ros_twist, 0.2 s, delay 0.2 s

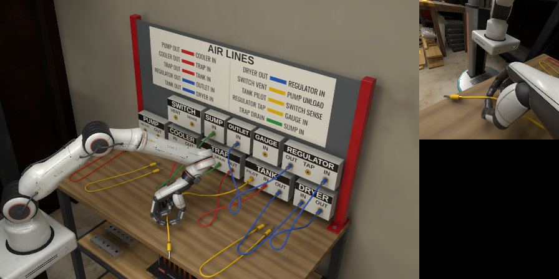R 437 -340 34, -34 -24 -91, -59 80 0, 0, tips 25 54 155, 27 76 157, 9 64 89, -15 61 80, -31 59 72. Base. Camera -499 -1284 1251, 67 53 -53, 62 -78 0

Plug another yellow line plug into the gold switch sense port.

twist: {linear: {x: 0.095, y: -0.114, z: -0.037}, angular: {x: 0.03, y: -0.02, z: 0.58}}
gripper: {position: 0.000}
thumb: {thumb_x: 0.000, thumb_y: 0.000, thumb_z: 0.000}
index: {index_x: 0.000, index_y: 0.000, index_z: 0.000}
middle: {middle_x: 0.000, middle_y: 0.000, middle_z: 0.000}
ring: {ring_x: 0.000, ring_y: 0.000, ring_z: 0.000}
little: {little_x: 0.000, little_y: 0.000, little_z: 0.000}
cmd_vel: {linear: {x: 0.000, y: 0.000}, angular: {z: 0.00}}
